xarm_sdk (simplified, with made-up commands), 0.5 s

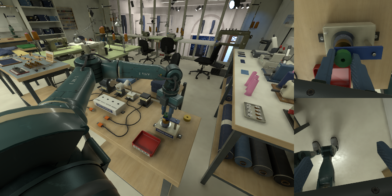R 378 -332 181, 0 0 -100, 0 -100 0, 110. L 466 264 116, -1 1 -100, -9 -100 -1, 27. Base. Head 42 35. Camera 95 59 500, 61 55 -57, 67 -74 0
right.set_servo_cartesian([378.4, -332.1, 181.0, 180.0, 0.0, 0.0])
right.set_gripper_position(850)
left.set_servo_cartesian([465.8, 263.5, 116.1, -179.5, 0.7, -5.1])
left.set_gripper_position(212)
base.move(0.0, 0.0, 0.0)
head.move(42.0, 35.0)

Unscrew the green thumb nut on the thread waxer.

right.set_servo_cartesian([378.4, -332.2, 181.0, 180.0, 0.0, 0.0])
left.set_servo_cartesian([466.5, 262.8, 117.1, -179.4, 0.5, 25.5])
left.set_gripper_position(0)
